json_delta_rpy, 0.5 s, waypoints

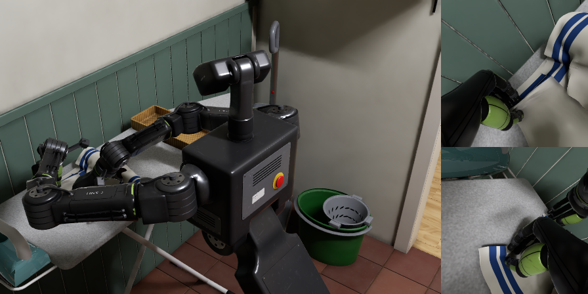R 433 223 894, -1 0 -100, 84 55 -1, 10, tips 16 33 125, 21 58 125, 4 58 125, -13 55 122, -27 57 109. L 609 222 894, 0 0 -100, -99 16 0, 10, tips 14 -33 124, 21 -59 125, 4 -57 125, -13 -55 122, -28 -56 109. Base. Camera -701 904 1947, 55 -63 -55, -75 -66 0

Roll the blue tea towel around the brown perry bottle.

{"right": {"position": {"x": 3.2, "y": -1.6, "z": -2.0}, "rotation": {"roll": -0.3, "pitch": 0.2, "yaw": -0.1}, "grip": 0.00, "thumb": {"thumb_x": -0.5, "thumb_y": 10.3, "thumb_z": 0.1}, "index": {"index_x": 0.3, "index_y": -10.2, "index_z": -0.7}, "middle": {"middle_x": 0.0, "middle_y": -9.7, "middle_z": 0.2}, "ring": {"ring_x": 0.0, "ring_y": -7.5, "ring_z": 0.1}, "little": {"little_x": 0.0, "little_y": -7.6, "little_z": 0.1}}, "left": {"position": {"x": -4.1, "y": -0.9, "z": -2.3}, "rotation": {"roll": 0.0, "pitch": 0.2, "yaw": -0.1}, "grip": 0.00, "thumb": {"thumb_x": 0.8, "thumb_y": -10.6, "thumb_z": -0.2}, "index": {"index_x": 0.0, "index_y": 9.7, "index_z": -0.2}, "middle": {"middle_x": 0.0, "middle_y": 9.6, "middle_z": 0.1}, "ring": {"ring_x": 0.0, "ring_y": 7.5, "ring_z": 0.1}, "little": {"little_x": 0.9, "little_y": 6.9, "little_z": 0.0}}, "base": {"forward": 0.0, "left": -0.2, "turn_left": -0.1}}
